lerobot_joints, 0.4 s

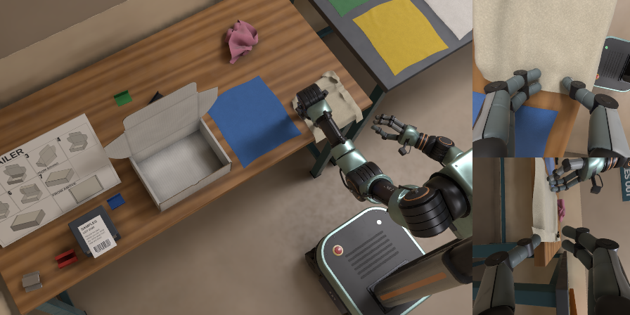R joints -30 -6 96 109 -34 -120, 413 -88 831, 86 50 -13, 15 0 99, 30, tips 0 -24 146, 12 23 146, -12 23 147. L joints 27 -10 70 6 -94 15, 560 101 821, 2 -25 -97, -99 -17 2, 30, tips 0 24 145, 12 -23 146, -12 -22 147. Torso joints 761. Base. Camera 75 860 2476, 28 -25 -93, -55 -83 6
{"right_j1.pos": -30.1, "right_j2.pos": -6.0, "right_j3.pos": 95.5, "right_j4.pos": 109.5, "right_j5.pos": -34.1, "right_j6.pos": -119.7, "right_grip.pos": 24, "right_thumb_x.pos": 0.0, "right_thumb_y.pos": -24.1, "right_thumb_z.pos": 145.6, "right_index_x.pos": 11.5, "right_index_y.pos": 23.5, "right_index_z.pos": 146.4, "right_middle_x.pos": -11.5, "right_middle_y.pos": 23.1, "right_middle_z.pos": 146.7, "left_j1.pos": 26.6, "left_j2.pos": -9.8, "left_j3.pos": 69.7, "left_j4.pos": 5.6, "left_j5.pos": -94.2, "left_j6.pos": 14.8, "left_grip.pos": 24, "left_thumb_x.pos": 0.0, "left_thumb_y.pos": 24.4, "left_thumb_z.pos": 145.4, "left_index_x.pos": 11.5, "left_index_y.pos": -22.6, "left_index_z.pos": 146.3, "left_middle_x.pos": -11.5, "left_middle_y.pos": -22.2, "left_middle_z.pos": 146.6, "t1.pos": 761.3, "forward.pos": 0.0, "left.pos": 0.0, "turn_left.pos": 0.0}

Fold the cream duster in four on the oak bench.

{"right_j1.pos": -31.0, "right_j2.pos": -5.5, "right_j3.pos": 105.3, "right_j4.pos": 80.1, "right_j5.pos": -32.1, "right_j6.pos": -84.1, "right_grip.pos": 24, "right_thumb_x.pos": 0.0, "right_thumb_y.pos": -24.5, "right_thumb_z.pos": 145.5, "right_index_x.pos": 11.5, "right_index_y.pos": 23.2, "right_index_z.pos": 146.3, "right_middle_x.pos": -11.5, "right_middle_y.pos": 23.2, "right_middle_z.pos": 146.7, "left_j1.pos": 26.7, "left_j2.pos": -9.7, "left_j3.pos": 69.1, "left_j4.pos": 5.9, "left_j5.pos": -94.2, "left_j6.pos": 14.8, "left_grip.pos": 23, "left_thumb_x.pos": 0.0, "left_thumb_y.pos": 24.5, "left_thumb_z.pos": 145.4, "left_index_x.pos": 11.5, "left_index_y.pos": -22.7, "left_index_z.pos": 146.2, "left_middle_x.pos": -11.5, "left_middle_y.pos": -21.2, "left_middle_z.pos": 146.6, "t1.pos": 761.1, "forward.pos": 0.0, "left.pos": 0.0, "turn_left.pos": 0.0}
